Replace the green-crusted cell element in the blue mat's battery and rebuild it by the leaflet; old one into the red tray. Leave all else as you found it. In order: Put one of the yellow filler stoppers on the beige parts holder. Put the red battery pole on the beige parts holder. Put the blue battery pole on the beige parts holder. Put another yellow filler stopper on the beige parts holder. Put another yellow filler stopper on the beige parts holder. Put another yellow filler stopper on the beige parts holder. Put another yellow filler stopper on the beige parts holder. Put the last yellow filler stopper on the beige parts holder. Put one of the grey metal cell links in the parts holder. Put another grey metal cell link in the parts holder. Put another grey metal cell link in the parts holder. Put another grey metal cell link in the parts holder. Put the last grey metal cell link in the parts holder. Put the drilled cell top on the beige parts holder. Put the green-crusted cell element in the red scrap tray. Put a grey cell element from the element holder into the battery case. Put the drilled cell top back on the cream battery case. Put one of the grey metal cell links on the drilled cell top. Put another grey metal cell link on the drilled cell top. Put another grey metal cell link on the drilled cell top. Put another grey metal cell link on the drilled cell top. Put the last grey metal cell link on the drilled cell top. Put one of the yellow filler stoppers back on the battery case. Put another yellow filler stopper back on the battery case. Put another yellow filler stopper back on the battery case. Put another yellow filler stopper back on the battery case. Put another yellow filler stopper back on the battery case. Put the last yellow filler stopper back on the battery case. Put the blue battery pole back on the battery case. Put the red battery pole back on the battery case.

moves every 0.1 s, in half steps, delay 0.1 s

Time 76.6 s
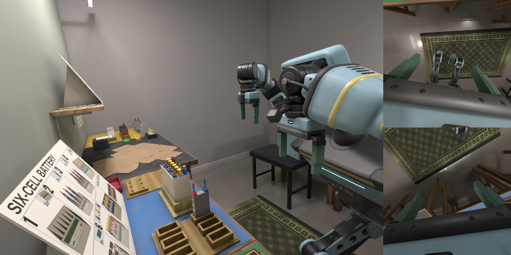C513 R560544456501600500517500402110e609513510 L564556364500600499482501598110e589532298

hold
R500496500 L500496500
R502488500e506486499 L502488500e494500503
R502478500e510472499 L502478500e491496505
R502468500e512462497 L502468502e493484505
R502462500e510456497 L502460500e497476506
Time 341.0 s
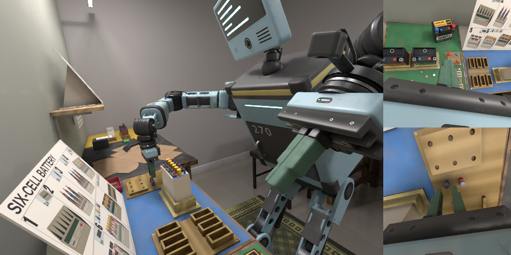C513 R449589431500600500454500589020e474515503 L521532300431571484478500598000e630513288

hold
R500514498
R499526496
R498526498
R500520500500500502500
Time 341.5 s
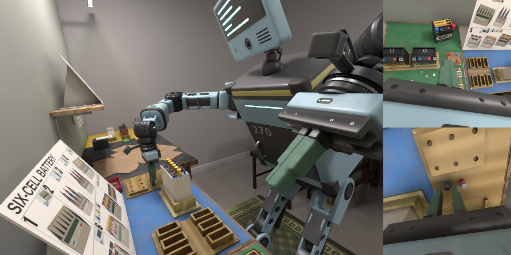C513 R449592431500600500454500589020e474517502 L521532300431571485478500598000e630513288

R500512500
hold
hold
hold
R500500500500500500480
hold
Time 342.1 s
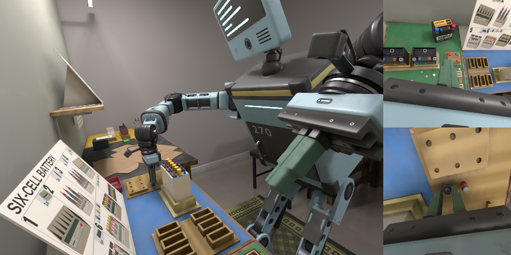C513 R449595431499600500454500589020e474518502 L521532300431571485478500598000e630513288

hold
hold
R500484500
R500454500
R502424500
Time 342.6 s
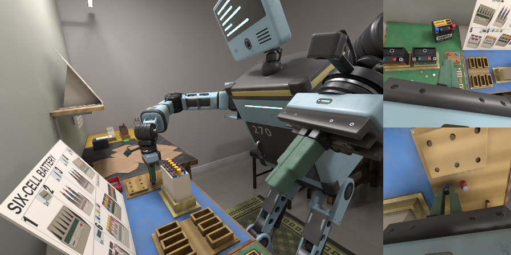C513 R449593431499600500454500589011e474517502 L521532300431571485478500598000e630513288

R504402499
R510394491500500498500e506452501
R517394483e505448493
R532408467e504454478
R549424449e500460464
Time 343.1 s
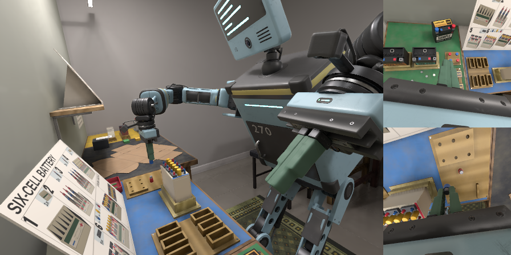C513 R452566428499600500454500589011e475506503 L521532300431571484478500598000e631512288

R563448435e498470453
R571472424e496476439
R576496421e495486432
R576496419e497488429
R576500421e502486425
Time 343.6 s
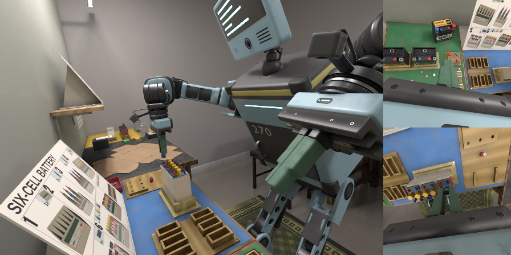C513 R470556409499600500454500589011e475498489 L521532300431571484478500598000e630513288

R576502421
R566504428
R551514446
R529516468
hold
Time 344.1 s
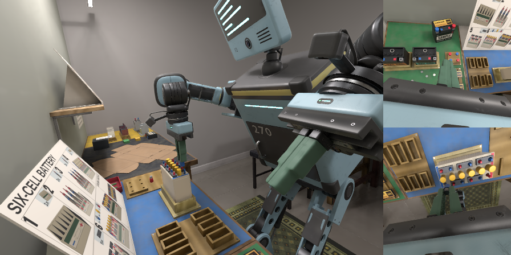C513 R487559392500600500454500589011e476496470 L521532300431571485478500598000e630513288

R502502498
hold
R500500500
R500502502
R499506506
R499510506
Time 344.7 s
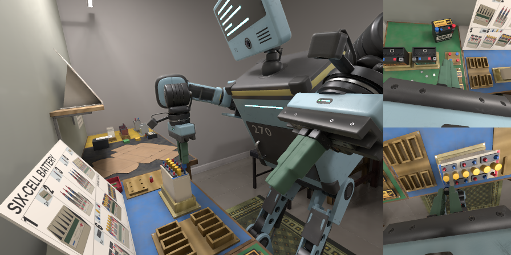C513 R488559391500600500454500589011e476497468 L521532300431571485478500598000e630513288

R500512502
R500510500
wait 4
R500502500
hold
hold
R500512500500548500500
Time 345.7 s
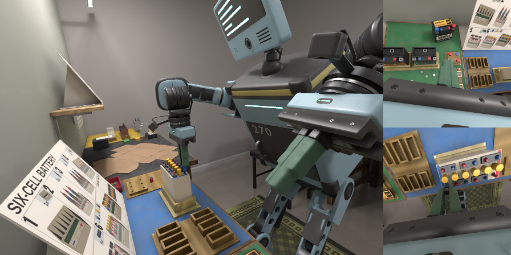C513 R488562392500600500454500589011e476498468 L521532300431571485478500598000e630513288

R500522498500582500500
R500530500502520500500e499508494
R498536502502434500500e494522499
R497538504502392498500e492530501
R497538504502398498500e492530501
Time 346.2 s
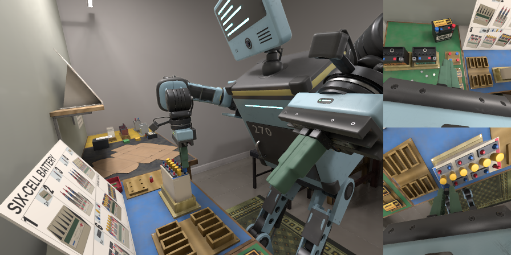C513 R488563392499600500462500593011e476498468 L522532300431571484478500598000e630513288

R498536502500478498500e496518499
R500534500500566498500
R500532500502608498500
R500532500502600498500
R500532502500522498500
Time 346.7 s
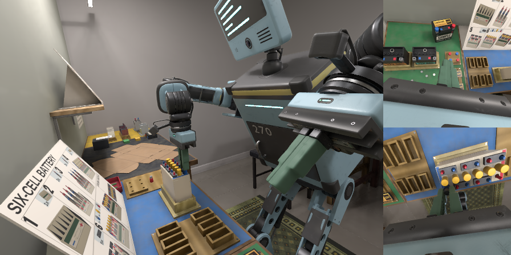C513 R488565391499600499474500597011e476498468 L522532300431571484478500598000e630513288

R499530504502444498500
R499522504502442498500
R499514504502474498500
R500512502
hold
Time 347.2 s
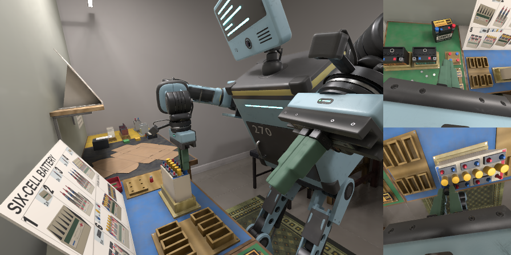C513 R488565392499600499455500589011e475500468 L521532300431571485478500598000e630513288

hold
hold
R500506502
R500502502
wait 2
R500502502500500498510
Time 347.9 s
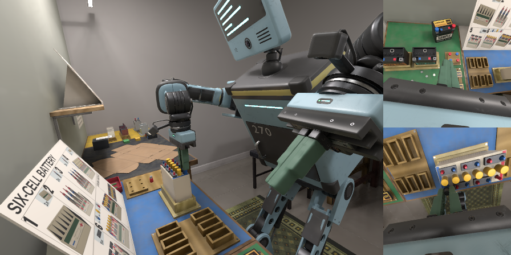C513 R488565392500600500454500589011e475500468 L521532300431571485478500598000e630513288

R500502502500500498509
hold
hold
R500498498
R502486498
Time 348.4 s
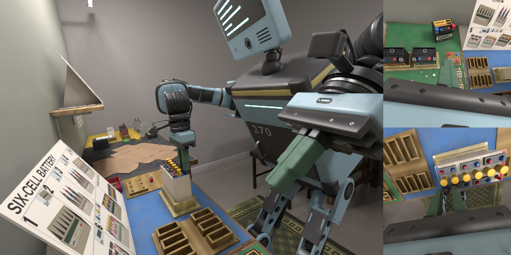C513 R488565392500600500454500589020e475500469 L521532300431571485478500598000e630513288

R497476504
R478476525e501480531
R457482550e497486556
R442490570
R433498578
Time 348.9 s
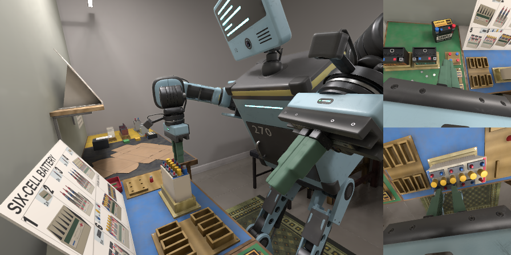C513 R482560399500600500454500589020e475497475 L521532300431571485478500598000e630513288

R430504580
R430502580
R430500582
R430502580
R428510579e511508558
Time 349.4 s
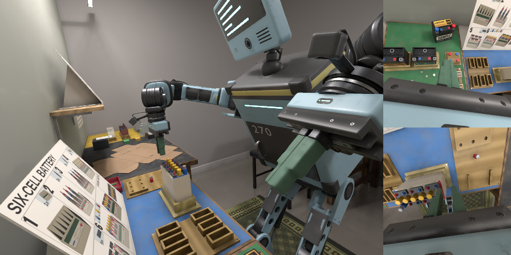C513 R462560421500600500454501589020e475501496 L521532300431571485478500598000e630513288

R433524574
R443548566
R455574553
R468592535
R481596519
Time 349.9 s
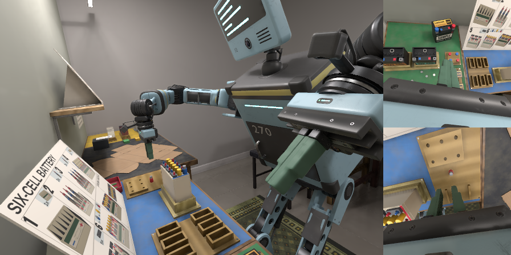C513 R447573438501600500454500589020e477507509 L521532300431571485478500598000e630513288

R490586509
R498568502
R500538498
R500512500
hold
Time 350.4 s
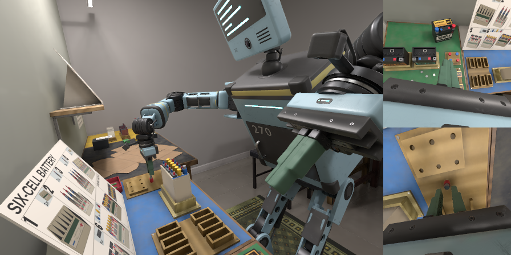C513 R445590439500600500454500589020e476516509 L521532300431571485478500598000e630513288

hold
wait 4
R500512500
R500524500e499502496
R500526500502502500500
R500518498
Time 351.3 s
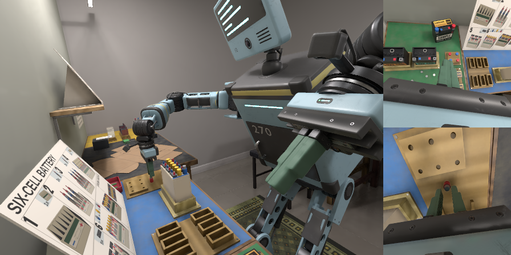C513 R445593440501600500454500589020e476517508 L521532300431571485478500598000e630513288

R500512500
hold
R500500500
hold
R500500500500498502480
hold
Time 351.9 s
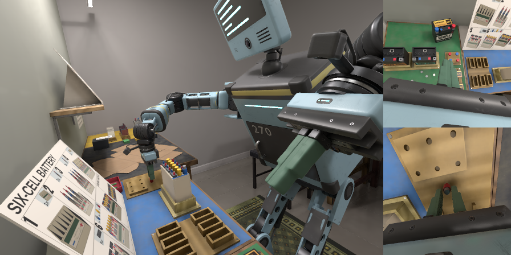C513 R445595439500600500455500589020e475517508 L521532300431571485478500598000e630513288

R500498500500500500500
hold
R500494498
R500472500
R500442500
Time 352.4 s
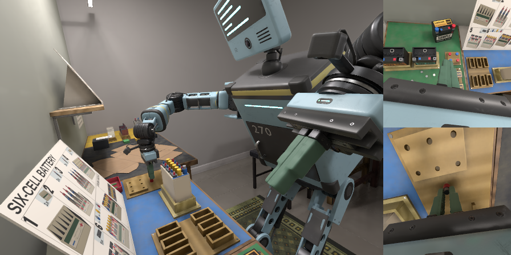C513 R445595439500600500454499589011e475517508 L521532300431571485478500598000e630513288

R502416500
R505400497
R511396492
R521396485e507454497 Le502500500
R537408472498500498500e504452487
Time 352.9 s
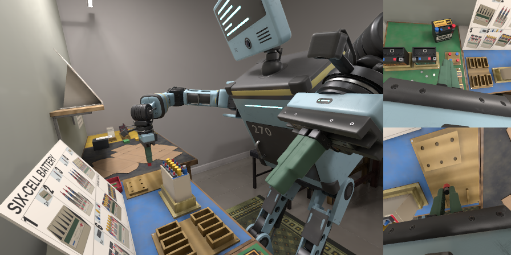C513 R446572439499600500454499589011e477509510 L521532300431571485478500598000e630513288

R553426458
R568452444
R579478438
R582492434
R579502436500498500500
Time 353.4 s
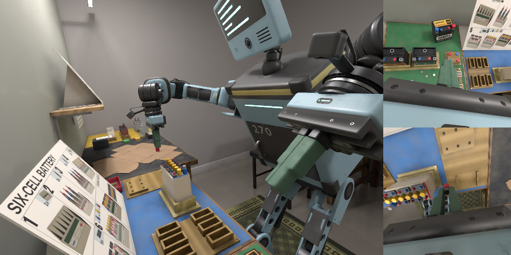C513 R462555427500600500454500589011e477499503 L521532300431571485478500598000e631512288

R563516451
R540528468500500500500e495500469
R517522484
R505508497
hold
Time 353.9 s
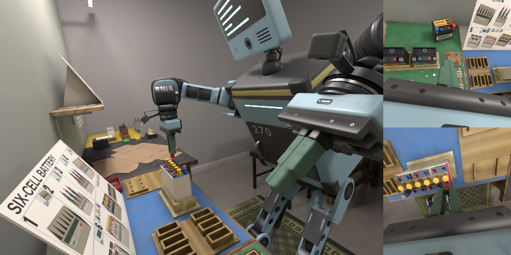C513 R476559416500600500454500589011e475498493 L521532300431571485478500598000e630513288

hold
R498504502
R497508506
R497510504
R500510502
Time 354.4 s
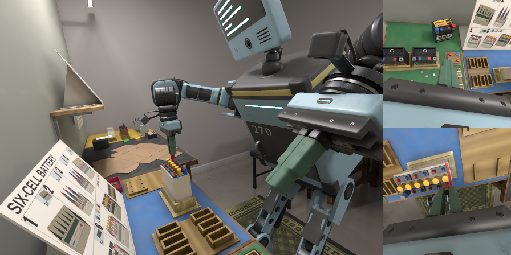C513 R476560416500600500454500589011e475499494 L521532300431571485478500598000e630513288

hold
hold
hold
R500510498500548500500
R500520498500582500500
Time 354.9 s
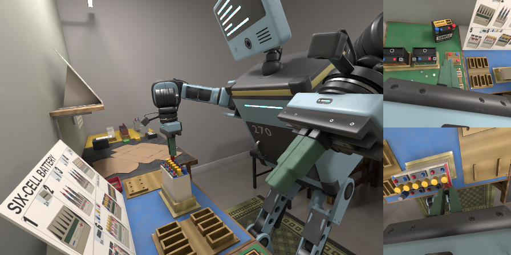C513 R476561417500600500454500589011e475500494 L521532300431571485478500598000e630513288

R500528500500520500500e499504496
R498534502500432500500
R497534504502390498500
R497534506502398498500
R497534504502478498500
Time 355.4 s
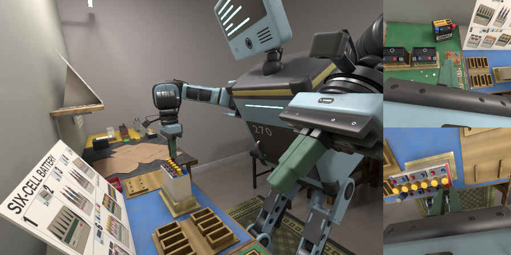C513 R476564416499600499443500582011e475501494 L522532300431571485478500598000e630513288

R498532500502566498500e499502496
R500530500502608498500e500496490
R498530500502602498500e499500494
R498530502502522498500e498506500
R497528504502444498500
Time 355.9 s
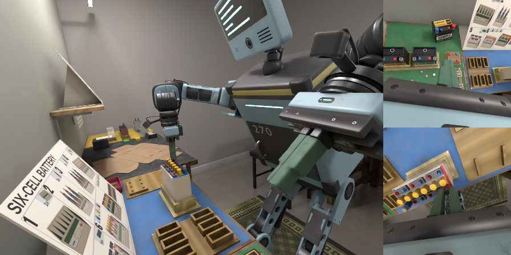C513 R476565416499600500482500598011e475500494 L522532300431571484478500598000e630513288

R497520504500440498500
R499512504500472498500
R500510502
hold
hold
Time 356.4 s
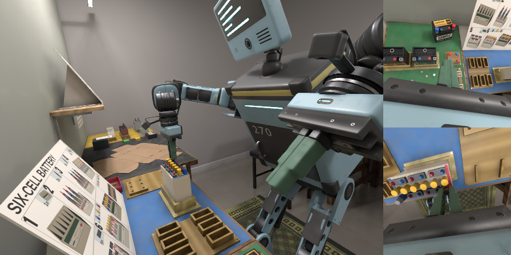C513 R476565416499600500454500589011e474501494 L521532300431571485478500598000e630513288

R500504502
R500500502
hold
hold
hold
R500500500502500500525 L500500500500500500540
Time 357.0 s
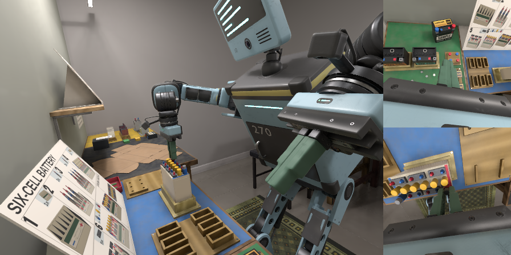C513 R476565416500600499454500589011e474501494 L521532300431571485478500598000e630513288

L500500500500500500540
L500500500500500500540
R500500500 L500502500500500500540
L500502500500500500540
L500502500500500500535
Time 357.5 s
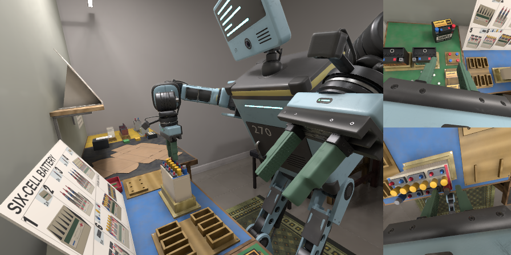C513 R476565417500600500454500589036e475501494 L521532300431571485478500598052e630513288

L500500500
hold
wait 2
R500492500
R500478500
R501460496
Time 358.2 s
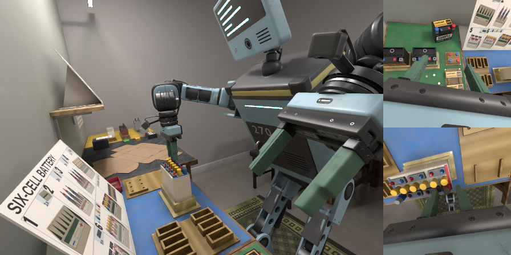C513 R476564417500600500454500589036e475501494 L521532300431571484478500598080e630513288

R502442490
R504428474
R505420454
R507428446e510458449
R508442453
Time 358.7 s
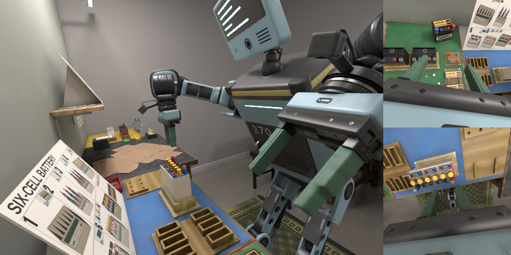C513 R476548411500600500454500589036e476494489 L521532300431571484478500598080e630513288

R505462470
R502486488498500500500
hold
hold
hold
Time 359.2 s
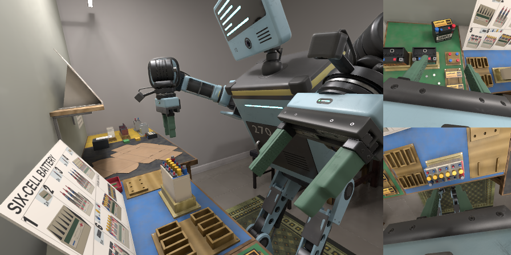C513 R477539404500600500454500589036e478489482 L521532300431571485478500598080e631513288

hold
hold
hold
hold
hold
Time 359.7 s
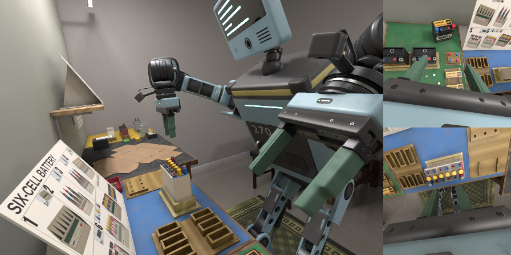C513 R477539404500600500454500589036e478489482 L521532300431571484478500598080e631513288

hold
hold
hold
hold
hold
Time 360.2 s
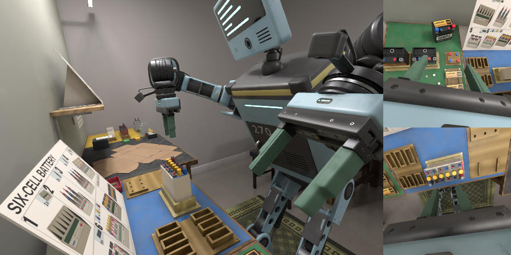C513 R477539404500600500454500589036e478489482 L521532300431571484478500598080e631513288

done
